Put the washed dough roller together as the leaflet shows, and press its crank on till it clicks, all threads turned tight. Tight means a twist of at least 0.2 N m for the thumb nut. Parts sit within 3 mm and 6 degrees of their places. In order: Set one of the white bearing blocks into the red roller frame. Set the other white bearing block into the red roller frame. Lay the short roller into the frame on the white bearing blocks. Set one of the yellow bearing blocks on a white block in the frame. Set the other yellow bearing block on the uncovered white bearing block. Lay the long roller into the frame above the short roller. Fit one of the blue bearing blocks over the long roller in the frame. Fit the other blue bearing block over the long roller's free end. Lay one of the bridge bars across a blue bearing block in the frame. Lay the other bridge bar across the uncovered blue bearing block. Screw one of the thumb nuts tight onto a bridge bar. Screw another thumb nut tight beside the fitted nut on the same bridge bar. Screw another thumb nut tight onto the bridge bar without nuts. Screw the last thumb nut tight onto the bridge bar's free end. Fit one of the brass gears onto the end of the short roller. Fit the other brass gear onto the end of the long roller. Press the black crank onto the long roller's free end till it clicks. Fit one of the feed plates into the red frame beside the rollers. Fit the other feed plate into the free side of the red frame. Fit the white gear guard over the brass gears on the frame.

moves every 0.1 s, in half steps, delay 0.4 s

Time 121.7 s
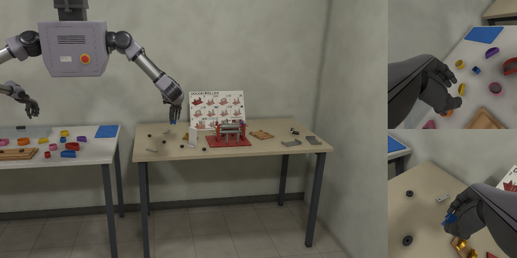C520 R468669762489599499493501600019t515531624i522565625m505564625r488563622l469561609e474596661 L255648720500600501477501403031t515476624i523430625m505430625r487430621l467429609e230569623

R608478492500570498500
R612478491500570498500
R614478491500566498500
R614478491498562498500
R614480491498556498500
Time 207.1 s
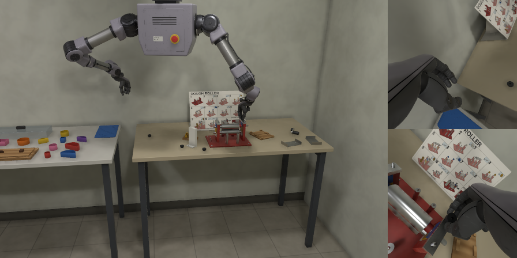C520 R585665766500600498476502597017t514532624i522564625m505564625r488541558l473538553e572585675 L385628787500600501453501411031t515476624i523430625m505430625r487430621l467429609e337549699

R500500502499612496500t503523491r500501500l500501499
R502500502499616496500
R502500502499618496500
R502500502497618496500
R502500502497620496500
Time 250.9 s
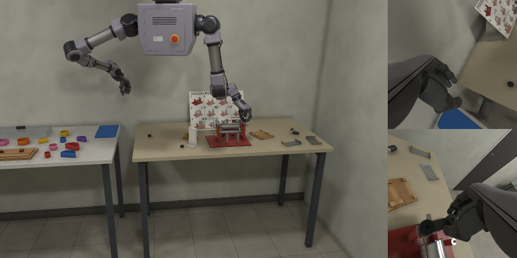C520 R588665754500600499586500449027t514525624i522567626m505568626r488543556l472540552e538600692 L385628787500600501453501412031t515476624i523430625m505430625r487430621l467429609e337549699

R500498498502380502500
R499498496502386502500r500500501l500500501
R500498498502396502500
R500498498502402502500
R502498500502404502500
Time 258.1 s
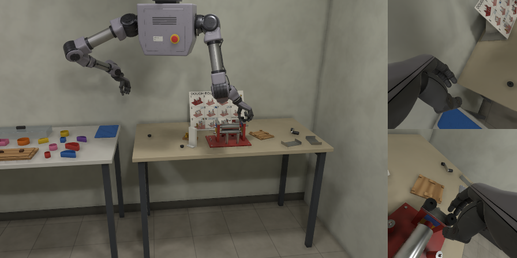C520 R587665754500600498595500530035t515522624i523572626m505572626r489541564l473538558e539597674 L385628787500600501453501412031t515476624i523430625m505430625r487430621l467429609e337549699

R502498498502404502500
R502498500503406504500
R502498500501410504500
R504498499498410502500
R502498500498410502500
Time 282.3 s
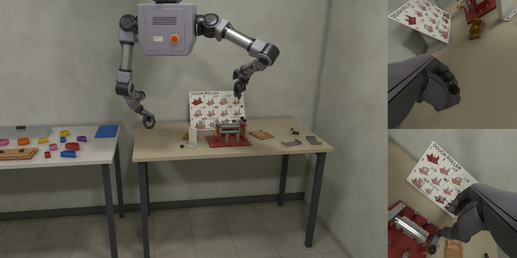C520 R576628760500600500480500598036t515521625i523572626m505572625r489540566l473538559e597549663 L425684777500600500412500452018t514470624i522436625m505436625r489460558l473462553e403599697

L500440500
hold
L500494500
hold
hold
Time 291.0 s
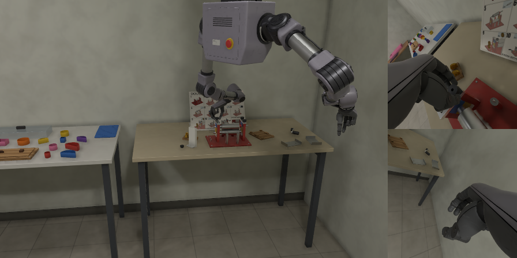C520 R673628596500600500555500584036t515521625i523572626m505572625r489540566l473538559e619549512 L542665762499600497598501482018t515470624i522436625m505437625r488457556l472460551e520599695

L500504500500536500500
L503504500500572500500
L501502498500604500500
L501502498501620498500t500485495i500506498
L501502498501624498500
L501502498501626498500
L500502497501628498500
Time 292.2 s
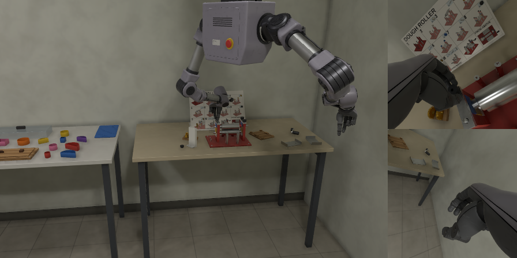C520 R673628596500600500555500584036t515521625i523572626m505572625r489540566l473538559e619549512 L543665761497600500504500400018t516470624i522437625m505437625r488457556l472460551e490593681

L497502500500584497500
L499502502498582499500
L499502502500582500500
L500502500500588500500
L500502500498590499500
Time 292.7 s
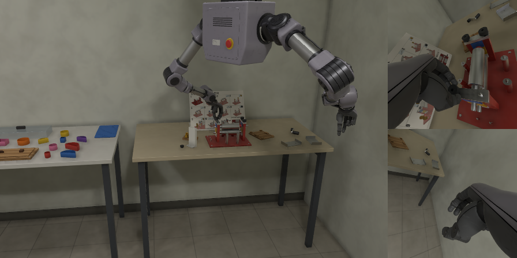C520 R673628596500600500555500584036t515521625i523572626m505572625r489540566l473538559e619549512 L542665761499600502423501437018t516470624i522437625m505437625r488457556l472460551e473581693

L500500500497598500500t499484495m500508497
L500500500497610500500
L499500502498622499500
L500502503498624499500
L500502503497624500500
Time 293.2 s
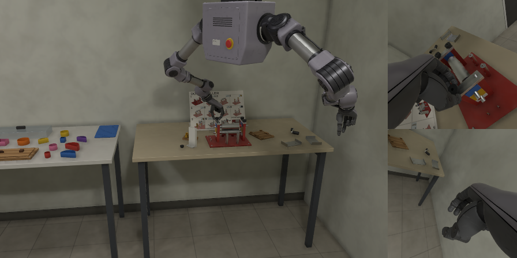C520 R673628596500600500555500584036t515521625i523572626m505572625r489540566l473538559e619549512 L542665761501600503400501506018t516470624i522436625m505438624r488457556l472460551e473572713

L502500501498624503500
L502500501499614504500t499486496i500507498
L502500501500592503500
L502500501499562502500
L500500500499530502500
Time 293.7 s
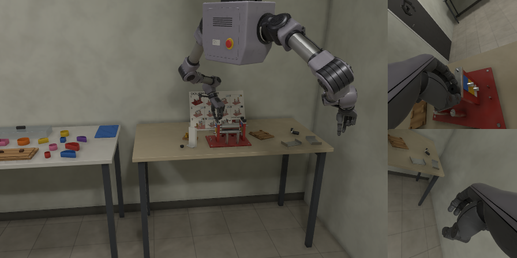C520 R673628596500600500555500584036t515521625i523572626m505572625r489540566l473538559e619549512 L542665762504600501454501589018t515469624i522436625m505437625r488457556l472460551e497582722

hold
Lt499487496m500508497
Lt499490498i500504499m500506498
Lt500494499i500502500m500504499
Lt500499500i500501500m500501500
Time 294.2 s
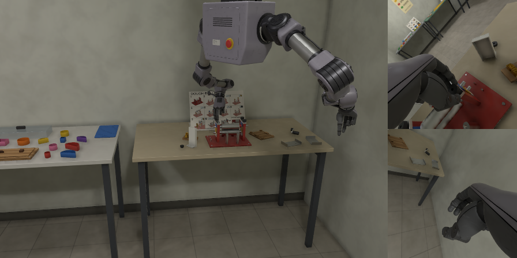C520 R673628596500600500555500584036t515521625i523572626m505572625r489540566l473538559e619549512 L542665762503600498520501598018t515470624i522436625m505437625r488457556l472460551e516588721

L501502498500496500500t500500499i500500499m500500499
L500502500502492501500i500499500m500499500
L500500500500478503500t500500499i500499500m500499500
L500500500499450502500t500501500i500499500m500499500
L500498500499422502500t500504501i500496500m500496500
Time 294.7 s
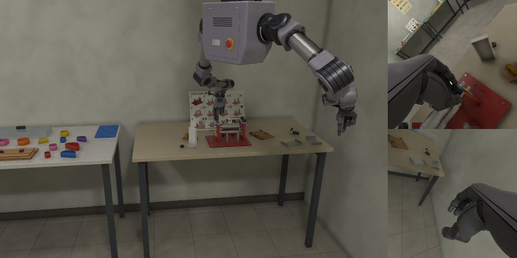C520 R673628596500600500555500584036t515521625i523572626m505572625r489540566l473538559e619549512 L542665762503600498521501598020t515471624i522435625m505436625r488457556l472460551e516588720

L497496500500398503500t500506501i501494500m500494500r500502504l500502503
L498496499502384501500m500495500r500501505l500501504
L497498498502378501500m500497500r500501505l500501504
L500498497500376500500t501501500r500501505l500501505
L502498497500378497500r500501505
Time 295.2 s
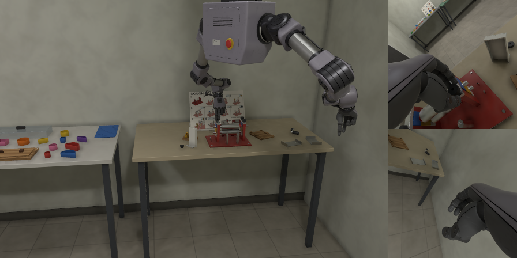C520 R673628596500600500555500584036t515521625i523572626m505572625r489540566l473538559e619549512 L542665762501600499488501599025t514474624i522433625m505434625r488457556l472460551e509586722

L502500497501382496500l500501503
L500500497501394496500
L501500498502406497500l500500501
L503498500501416498500
L504500498501416498500
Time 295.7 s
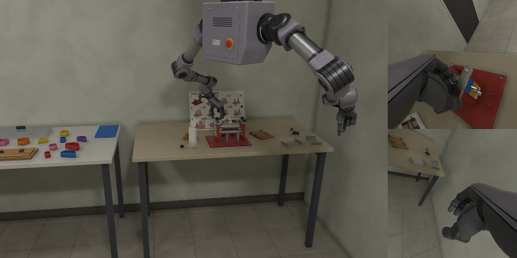C520 R673628596500600500555500584036t515521625i523572626m505572625r489540566l473538559e620549512 L542665762498600500408498539035t515478624i523428625m505428625r489460564l473462558e480575718

L504498498503414500500
L504500498503414500500
L506500499503410500500
L504500501503406500500
L504500501503394502500
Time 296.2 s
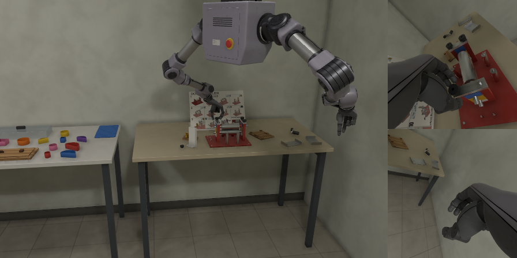C520 R673628596500600500555500584036t515521625i523572626m505572625r489540566l473538559e619549512 L542665761500600498409499458035t515478624i523428625m505428625r489460566l473462559e470576703

L503500502503382502500
L503500502503378502500
L502498504502374501500
L502498504500376503500
L502498504500380503500
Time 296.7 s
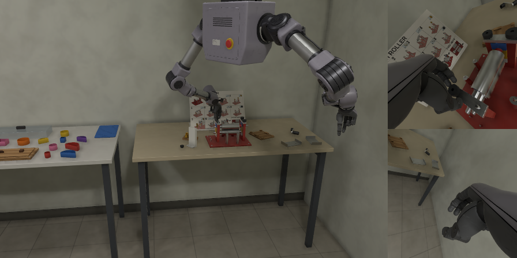C520 R673628596500600500555500584036t515521625i523572626m505572625r489540566l473538559e619549512 L542665761501600498469498405035t515478624i523428625m505428625r489460566l473462559e480588685

L502498501499400504500
L500498500499426504500
L500498500499460504500
hold
L498500499
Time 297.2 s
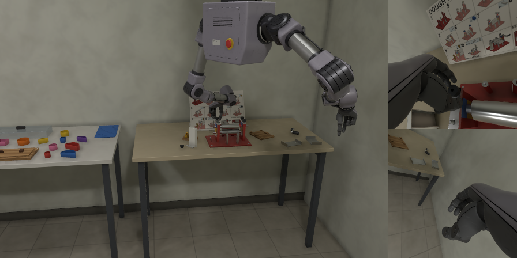C520 R673628596500600500555500584036t515521625i523572626m505572625r489540566l473538559e619549512 L543665762502600500568498427035t515478624i523428625m505428625r489460566l473462559e505598684

L500500500500500500500
hold
Lt500498500i500501500m500501500
L499500502t500495500i500504500m500504500
Lt500495500i499508500m500504500
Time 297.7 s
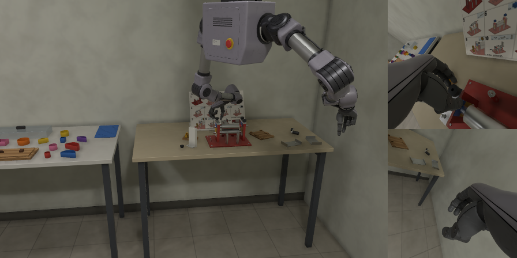C520 R673628596500600500555500584036t515521625i523572626m505572625r489540566l473538559e619549512 L543665762500600500589500454035t515478624i523428625m505428625r489460566l473462559e514599688

Lt500495500i500504500m500504500
L500500500500502500500t500496500i500505500m500504500
L500500500500504500500t500496500m500504500
L500500500500506500500t500498499i500501500m500501500
L500500500500514500500t500492498i500503499m500503499r500500499l500500499
L501500498500524500500t501485496i500506498m500506498r500500497l500500497
L500500497501546498500t501484495i499507498m500507497
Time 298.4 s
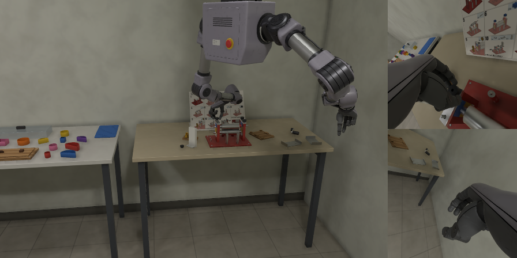C520 R673628596500600500555500584036t515521625i523572626m505572625r489540566l473538559e619549512 L543665762500600500589500454022t515472625i522435625m505434625r489460566l473462559e514599688

L498502499501570498500t501484495i499509498m500508497r500500497l500500498
L498500499500594500500m500509497r500500497l500500498
L498500499500612500500l500500498
L497500498501618498500t500484495m500508497r500500497l500500498
L497500498501622498500
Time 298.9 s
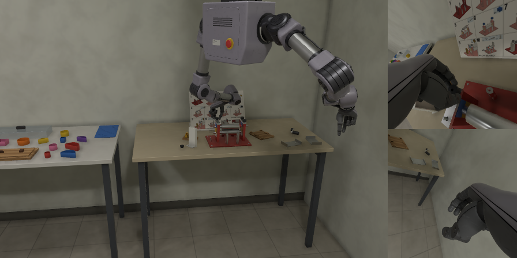C520 R673628596500600500555500584036t515521625i523572626m505572625r489540566l473538559e619549512 L543665762500600500578499438018t516469624i522436625m505435625r489460563l473462557e510599685

L497502498501618498500t500485495i500507497m500507497r500499497l500499498
L496500499501616498500t500486496i500506498m500506498l500499498
L496500499500608497500r500499498l500499498
L496500502500594497500t499484495i499507498m500507497r500499499
L496500502500588500500r500499499l500499499
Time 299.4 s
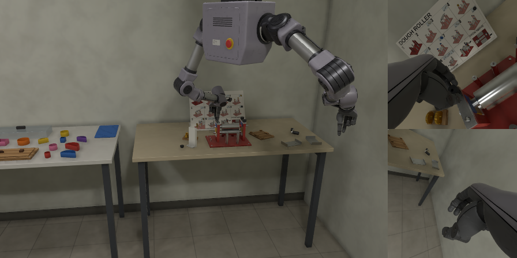C520 R673628596500600500555500584036t515521625i523572626m505572625r489540566l473538559e619549512 L543665761500600500496500400017t516469624i522438625m505436625r489460559l473462554e487592681

L496500502500584500500r500499499
L498500503498584499500
L496500505498584499500
L498500503500592500500
L499500504500598500500
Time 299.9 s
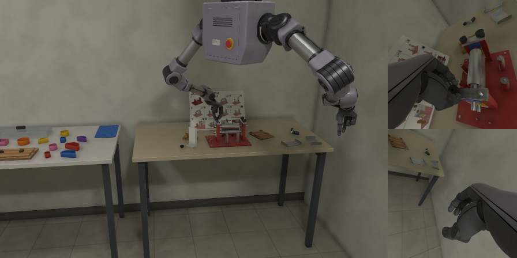C520 R673628596500600500555500584036t515521625i523572626m505572625r489540566l473538559e619549512 L542665761500600500419500441017t516469624i522437625m505436625r488458556l472461551e472579696

L499500504497608500500
L501500506497614500500
L501500506498620499500
L501500506500622500500
L502500504499622502500
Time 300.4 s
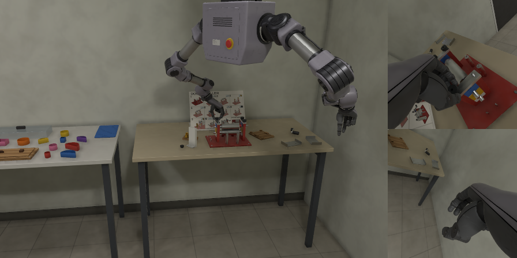C520 R673628596500600500555500584036t515521625i523572626m505572625r489540566l473538559e619549512 L542665761500600501401500516017t516469624i522437625m505436625r488457555l472460551e475573715

L505500504500622503500
L505498504498606503500
L504498501498580503500
L504500501500546503500
hold
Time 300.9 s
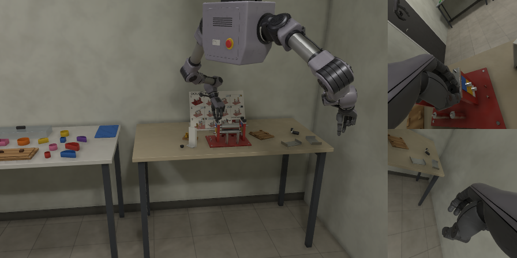C520 R673628596500600500555500584036t515521625i523572626m505572625r489540566l473538559e619549512 L541665762502600501462500592017t516468624i522437625m505435625r488457555l472460551e500583722

hold
L503500500499502502500
hold
hold
L503500500500498500500t499487496
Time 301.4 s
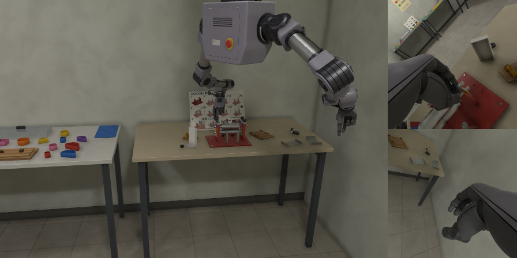C520 R673628596500600500555500584036t515521625i523572626m505572625r489540566l473538559e619549512 L541665762501600500520500598017t515468624i522437625m505435625r488457555l472460551e516588720

L503500500501496498500t500494499i500503499m500504499
L503500500501492498500t501500500i500499500m500499500
L503500500500484500500t500501500
L503500500500458500500m500499500
L501500498500430500500t499501500i500499500
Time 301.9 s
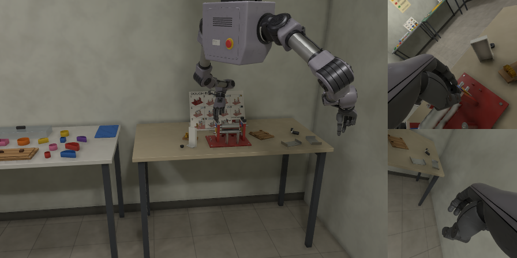C520 R673628596500600500555500584036t515521625i523572626m505572625r489540566l473538559e619549512 L541665762500600500521500598017t515469624i522437625m505435625r488457555l472460551e516588720

L497500500500404500500t499501500i500499500m500498500
L498500499498388499500t500506500i501494500m500494500r500501502l500501501
L497500498500378497500t500507500i501493500m500495500r500501505l500501504
L498498496500376497500i500495500r500503506l501502505
L500498497500378497500i500499500r500502506l500501505
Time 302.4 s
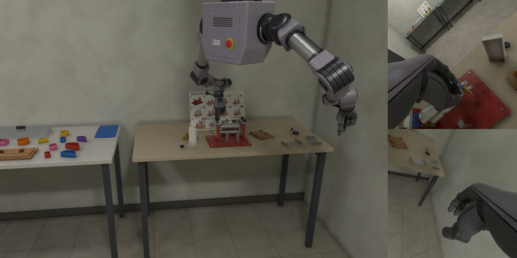C520 R673628596500600500555500584036t515521625i523572626m505572625r489540566l473538559e619549512 L542665762500600501492499600022t515471624i522434625m505434625r488457555l472460551e510586721

L501500498500378497500r500501505l500501504
L500500497500390497500r500500504l500500503
L501500496502404497500
L502500497502412497500
L504500498501416498500
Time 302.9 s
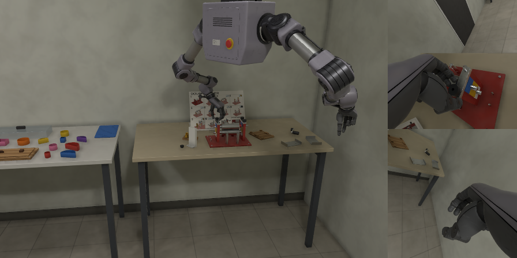C520 R673628596500600500555500584036t515521625i523572626m505572625r489540566l473538559e619549512 L542665762499600500411499545035t515478624i523427626m505428625r489460562l473462556e482576718

L503500500501414498500
L503500500503416500500
L502500497503410500500
L503500500503406500500
L503500502502400501500
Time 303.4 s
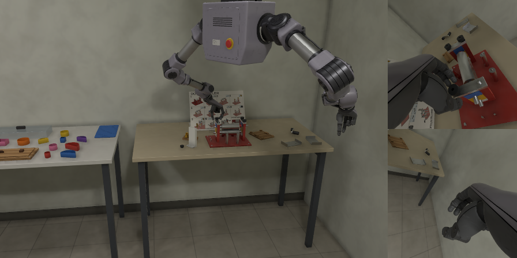C520 R673628596500600500555500584036t515521625i523572626m505572625r489540566l473538559e619549512 L542665761500600499408499461035t515478624i523428625m505428625r489460566l473462559e471576703

L502500504502386501500
L503500502503380502500
L502500501502374504500
L500500503500376503500
L500498503500376503500
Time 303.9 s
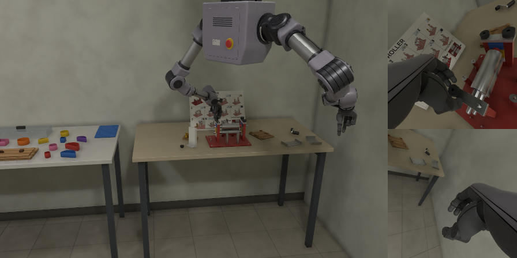C520 R673628596500600500555500584036t515521625i523572626m505572625r489540566l473538559e619549512 L542665761501600498464499407035t515478624i523428625m505428625r489460566l473462559e479587685

L499498502500392503500
L500498500499420504500
L497500500499450504500
L500498500498476503500
L498500499499494502500
